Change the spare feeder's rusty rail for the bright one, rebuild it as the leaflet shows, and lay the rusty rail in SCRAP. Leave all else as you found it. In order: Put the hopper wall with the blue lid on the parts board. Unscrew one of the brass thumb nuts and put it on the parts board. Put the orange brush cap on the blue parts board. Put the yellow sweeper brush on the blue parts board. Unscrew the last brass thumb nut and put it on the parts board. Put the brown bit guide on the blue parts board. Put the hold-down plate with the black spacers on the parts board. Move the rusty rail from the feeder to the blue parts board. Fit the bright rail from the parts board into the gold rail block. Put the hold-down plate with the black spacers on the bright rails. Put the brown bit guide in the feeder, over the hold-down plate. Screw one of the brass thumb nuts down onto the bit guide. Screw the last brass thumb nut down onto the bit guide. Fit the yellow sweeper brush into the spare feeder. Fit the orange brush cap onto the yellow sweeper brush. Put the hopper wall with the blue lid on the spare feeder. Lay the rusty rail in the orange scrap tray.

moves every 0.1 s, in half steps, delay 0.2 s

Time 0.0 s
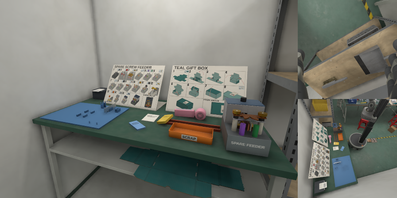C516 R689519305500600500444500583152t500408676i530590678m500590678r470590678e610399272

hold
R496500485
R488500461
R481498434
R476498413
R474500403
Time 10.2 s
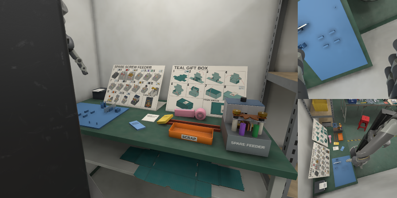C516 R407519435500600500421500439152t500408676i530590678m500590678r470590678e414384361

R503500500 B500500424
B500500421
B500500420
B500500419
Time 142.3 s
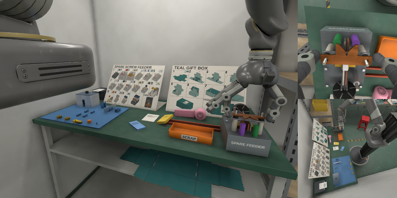C516 R584549370499600500406499534097t500438676i530624657m500558678r470625657e523415330

Rt500498500m500496500
Rt500501500i500500501r500499501
Rt500505500i500495504m500492500r500495504
Rt500509500i500493506m500489499r500493506
Ri500490508r500493506
R500492500t500510500i500493505m500487499r500492506
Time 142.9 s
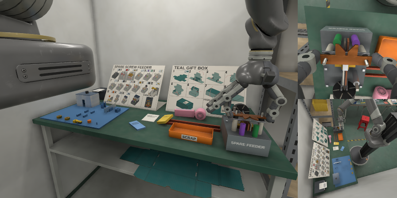C516 R584549370499600500406499534093t500439676i530621660m500555678r470622659e523415330

R500482500i500495503r500492506
R500470500i500498501r500492506
R500466500501502501500i500501499r500492505
R487466504501504501500r500492505
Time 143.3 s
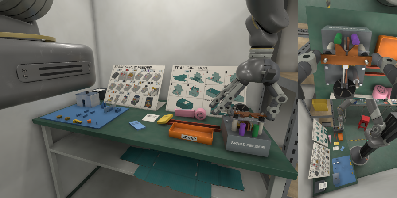C516 R584547370499600500406499533091t500440676i530606672m500554678r470613666e522414329

R468466513500504500500r500493504
R441476526i500505497r500493504
R419488535
R406498540r500495502
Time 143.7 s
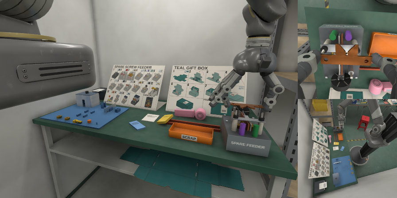C516 R579539372499600501407499536091t500440676i530603673m500554678r470604672e518408329

R403500540
R403498540r500497501
R403498540r500496502
R403500540
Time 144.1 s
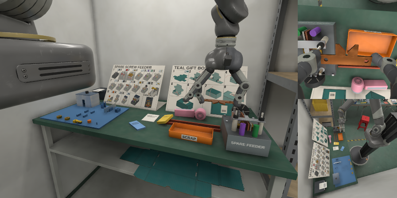C516 R556539382499600501407499536091t500440676i530608670m500554678r470598675e507398335

R403500540
R404498541
R403498543
R402500541
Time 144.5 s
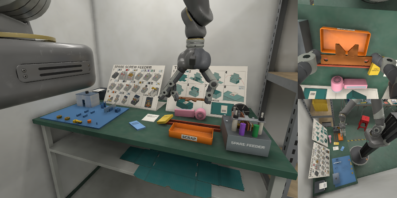C516 R535539392499600501407499536091t500440676i530608670m500554678r470594677e499393341

R403500540
R404500541
R404498541
R403498540
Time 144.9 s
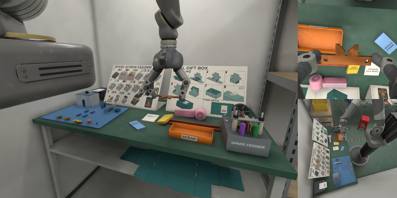C516 R516539400499600501407499536091t500440676i530608670m500554678r470594677e492390347

R403500540
R403500540
R404500541
R403500540
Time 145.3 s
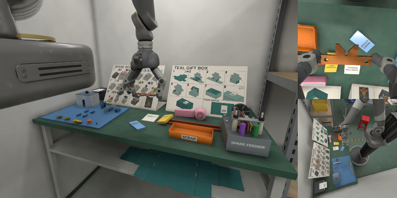C516 R494539409499600501407499536091t500440676i530608670m500554678r470594677e483388354

R403500540
R404500541
R406504540
R406510540
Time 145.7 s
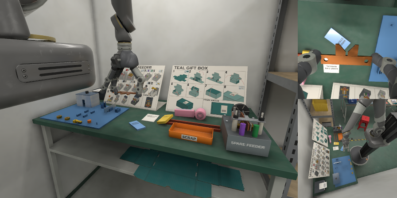C516 R470539420499600500407499536091t500440676i530608670m500554678r470594677e472388364

R407518538
R409526537
R410534538
R411538537
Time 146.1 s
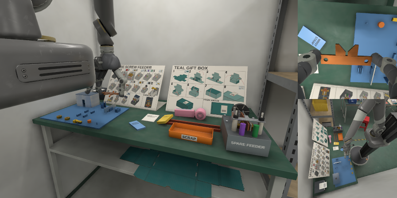C516 R449543429499600500407499536091t500440676i530608670m500554678r470594677e464392375

R411540537
R411540537
R411538537
R411538537
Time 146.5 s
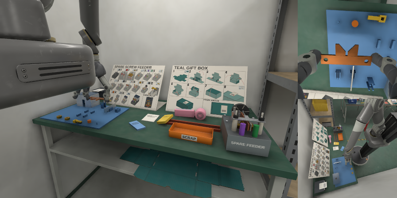C516 R429552437499600500407499536091t500440676i530608670m500554678r470594677e453401388

R411540537
R419544535
R431550528
R454556519
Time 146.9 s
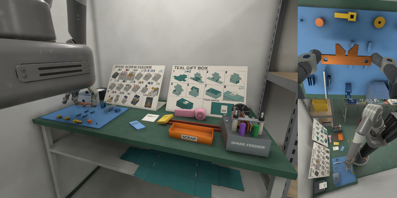C516 R412560445499600500407499536091t500440676i530608670m500554678r470594677e444409395

R480556509501500501500
R499546501
R503530500
R501516499
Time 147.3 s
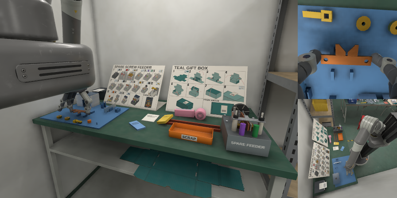C516 R404574449499600500407499536091t500440676i530608670m500554678r470594677e435422404

hold
hold
hold
R500500500t500505500m500494500
Rt500499500m500499500
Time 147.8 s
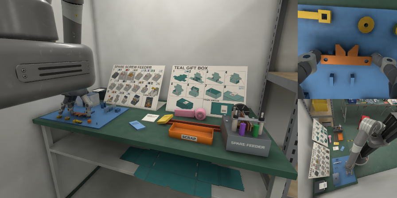C516 R404576449499600500407499536093t500439676i530608670m500555678r470594677e435423405

Rt500498500m500501500
Rt500497500m500503500
Rt500496500m500504500
Rt500492500i500505497m500509500r500509496
Ri500507495r500517491
Rt500496500m500506500r500517490
Rt500499500i500511491r500515490
Ri500509492r500513490
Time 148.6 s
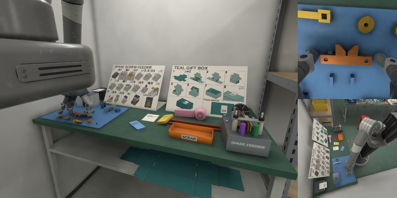C516 R404576449499600500407498536109t500432676i530612668m500564678r470605671e435423405

Ri500509492r500512491
Ri500509492r500509493
Rt500501500i500507494
Ri500506495
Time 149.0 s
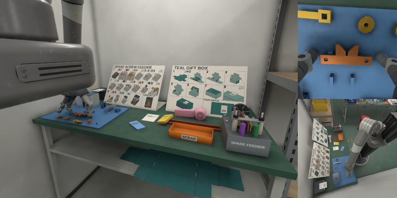C516 R404576449499600500407498536110t500432676i530617664m500565678r470620661e435423405

R501488499i500505496
R504464499500500497500
R522448491i500502498
R548444479
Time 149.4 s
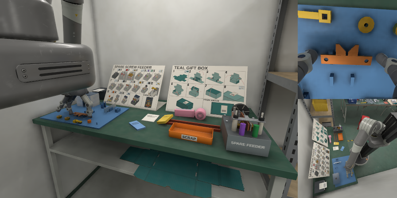C516 R404575448499600500407499536110t500432676i530623659m500565678r470625657e435422404

R573448471i500502498
R584450468
R587452465
R587454465
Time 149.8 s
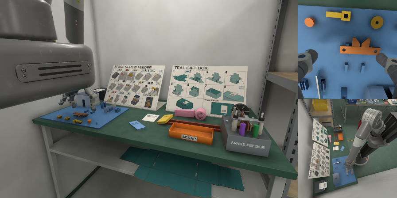C516 R414563444500600501407500536110t500432676i530623659m500565678r470625657e441411397

R587454465
R589454463
R589454463i500503497
R587454465
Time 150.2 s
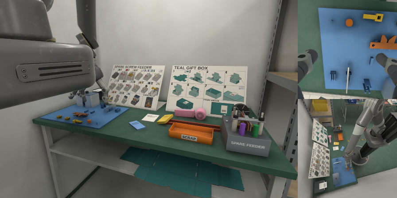C516 R435551435500600501407499536110t500432676i530623659m500565678r470625657e457397383

R590462465
R591474463
R596486462
R597494463499498499500
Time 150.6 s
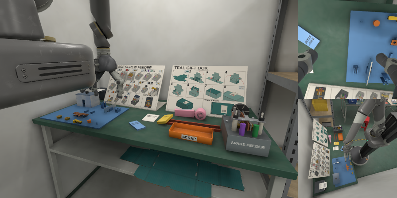C516 R455542427500600501407499536110t500432676i530622659m500565678r470625657e467390371

R597498460
R598498462
R598498462
R597498460
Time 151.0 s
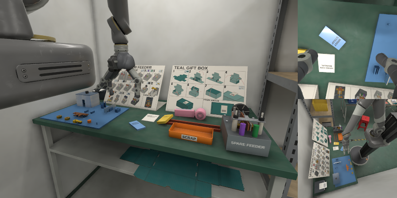C516 R474541419500600501406500535110t500432676i530622659m500565678r470625657e474389364

R597498460
R597498460
R598498462
R598498462
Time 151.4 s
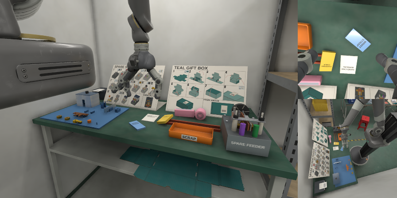C516 R498540409500600500406500535110t500432676i530622659m500565678r470625657e486389354

R597498460
R597498460
R598498462
R598498462
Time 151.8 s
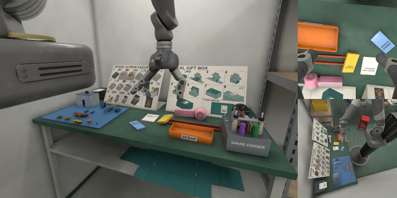C516 R518540401500600500406500535110t500432676i530622659m500565678r470625657e492391348

R597498460
R597498460
R597498460
R597498460
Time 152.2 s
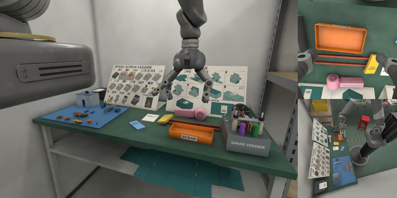C516 R542539391500600500406500535110t500432676i530622659m500565678r470625657e503396339

R597498460
R597500460500500500500
R596502462
R591506463
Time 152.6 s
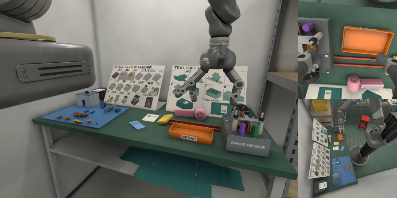C516 R561539383500600500406500535110t500432676i530622659m500565678r470625657e509400335

R577508469500500500500
R555508478
R532504487
R513500496
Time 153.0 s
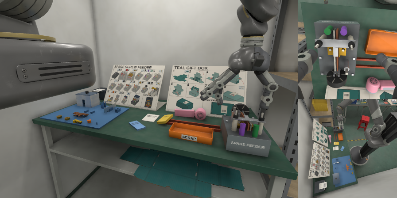C516 R582540374498600500406498534110t500432676i530622659m500565678r470625657e519410330

hold
hold
R500500500
R500508500
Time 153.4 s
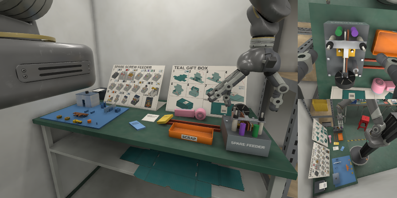C516 R585540373499600500406499534110t500432676i530622659m500565678r470625657e520411330

R500524500500498500500
R500538500
R500544500
R499542501
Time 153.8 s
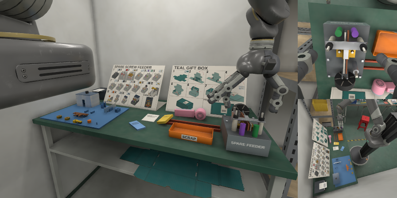C516 R585544373499600500406499534110t500432676i530622659m500565678r470625657e522414330

R499532501
R500522500
R500508500
hold
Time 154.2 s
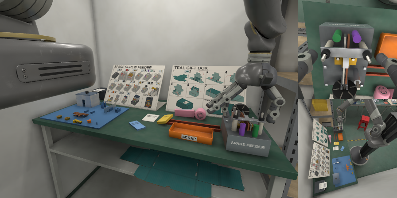C516 R585552373499600500406499534110t500432676i530622659m500565678r470625657e524417331

hold
hold
Rt500505500i500502498m500496500
hold
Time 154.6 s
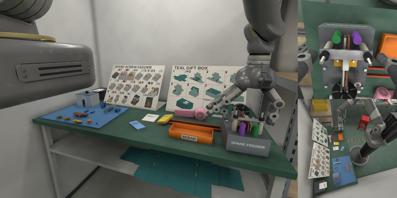C516 R585553373499600500406499533109t500432676i530622659m500565678r470625657e525418332

Rm500496500
Rt500503500i500503497m500495500
hold
Rt500502500m500495500
Rt500503500m500495500
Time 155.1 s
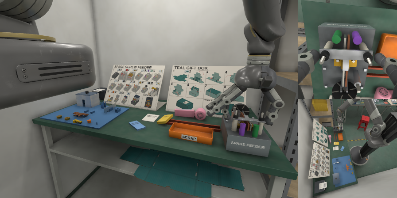C516 R585553373499600500406499533101t500437676i530621660m500561678r470625657e524418332

Rt500503500m500495500
Rt500504500m500495500
Rt500501500m500497500
Rt500504501i500502498m500493500r500498502
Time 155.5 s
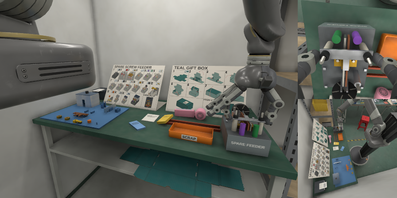C516 R585553373499600500406499533093t500439676i530621661m500555678r470625657e524418332

Rt500507500i500498502m500488499r500494505
R500494500t500508500i500494505m500488499r500491508
R500482500t500510500i500492506m500486499r500491507
R500472500i500492506r500492506
R500468500i500494504r500492506
R499468499i500495504r500492505
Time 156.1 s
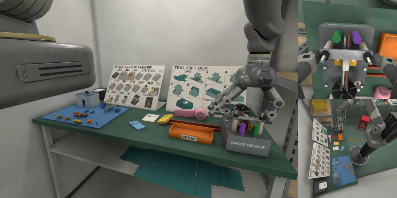C516 R585550373499600500406499534091t500440676i530614666m500554678r470615665e523416331

R500466500500502500500i500495503r500492505
R489466506i500495503r500496503
R469468515501504501500r500494503
R445476528i500496502r500496502
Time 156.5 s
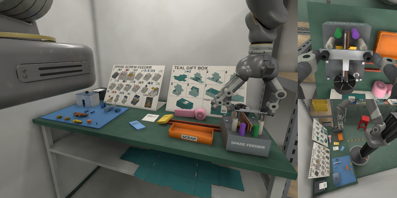C516 R585544373499600501406499534091t500440676i530608670m500554678r470607671e521413330

R423488539i500496502r500501499
R407498547499500501500
R403500548i500496502
R405500547
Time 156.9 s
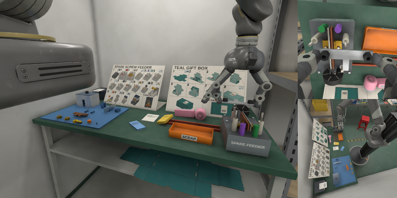C516 R571539380499600501407499536091t500440676i530602673m500554678r470599676e513403334

R406500548
R406500548i500497501
R405500547
R405498547
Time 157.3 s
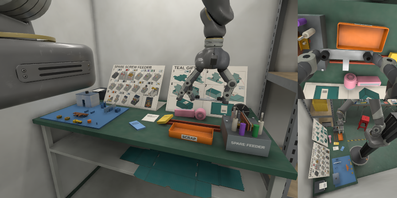C516 R550539391499600501407499536091t500440676i530599675m500554678r470602674e505397341

R406498548i500497501
R406500548
R406500548
R405500547
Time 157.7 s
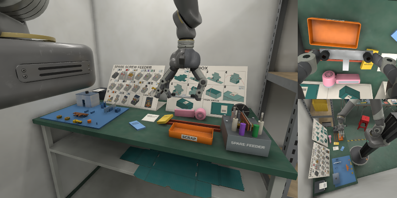C516 R529539402499600501407499536091t500440676i530596676m500554678r470603674e496393348

R405498547
R405498547
R407500547
R407500547
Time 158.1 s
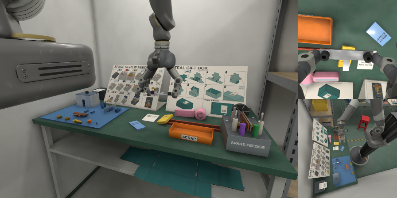C516 R510539412499600501407499536091t500440676i530595676m500554678r470603674e490392354

R406500548
R405500547
R405500547
R407500547
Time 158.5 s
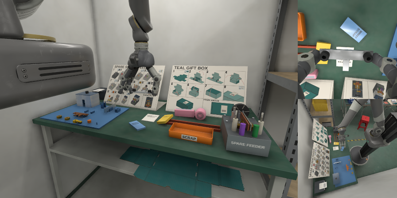C516 R487539424499600501407499536091t500440676i530595676m500554678r470603674e479391365

R407504547
R407510547
R407518547
R410526547
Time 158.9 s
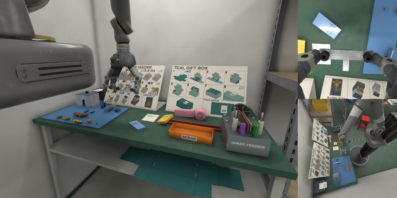C516 R468539433499600500407499536091t500440676i530595676m500554678r470603674e473393371

R413534544
R414538542
R413540544
R413540544
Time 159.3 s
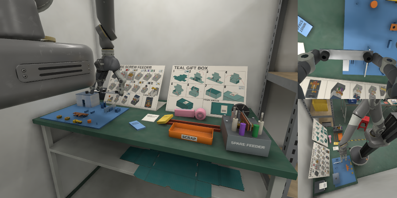C516 R446546445499600500407499536091t500440676i530595676m500554678r470603674e462401386

R413540544
R414540542
R414540542
R419544541
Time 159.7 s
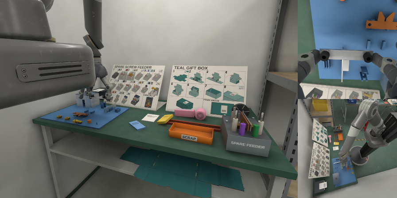C516 R429554454499600500407499536091t500440676i530595676m500554678r470603674e454409395

R431552534
R455556523
R480556512
R497546503
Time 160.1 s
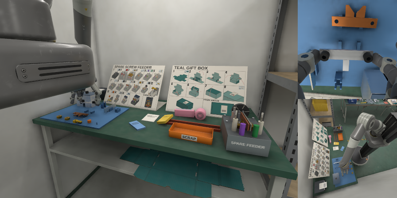C516 R410566463499600500407499536091t500440676i530595676m500554678r470603674e441425406

R503532500
R503516500
hold
hold
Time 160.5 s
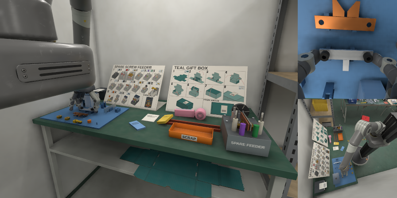C516 R409575464498600500407498536091t500440676i530595676m500554678r470603674e440430408

R501502499500500500500t500504500m500493500r500503498
Rt500499500m500499500r500501500
Rt500498500m500501500
Rt500497500m500502500
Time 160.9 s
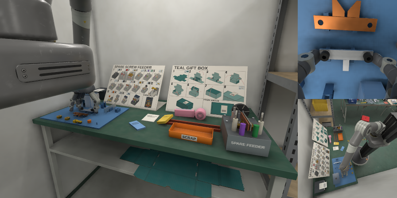C516 R409575464499600501407499536091t500440676i530595676m500554678r470602674e439430408

Rt500496501m500503500
Rt500495501i500502499m500504500
Rt500493501i500506497m500505500r500503498
Rt500492500
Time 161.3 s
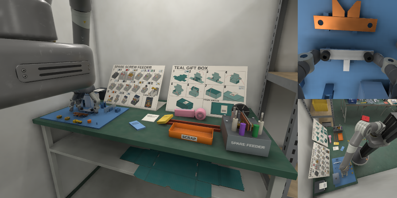C516 R409575464499600501407499536095t500439676i530595676m500557678r470603673e439430408

Rt500493500i500504498m500502500r500502499
Rt500494500r500502499
R503494500r500500501
R503478500t500496499r500501500
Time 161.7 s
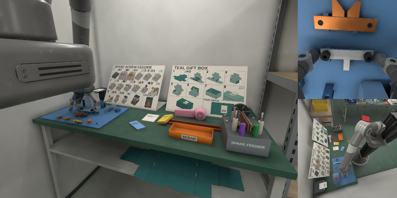C516 R409575464499600501407499536105t500434677i530600674m500562678r470606671e439430408

R500460500t500499499i500510494m500504500r500508495
R500448500t500502499i500515491r500513490
R500448500t500503500i500516490r500510493
R500456500t500502500i500512492r500511492
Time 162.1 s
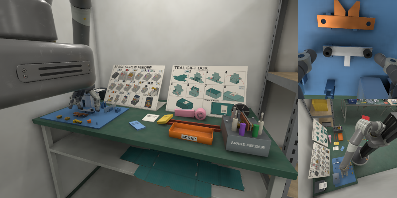C516 R409571464499600501407499536109t500430676i530601673m500562678r470608670e440427407

R500472500t500501500i500510492r500508493
R500488500i500508494
Ri500506495r500504497
Rr500503497
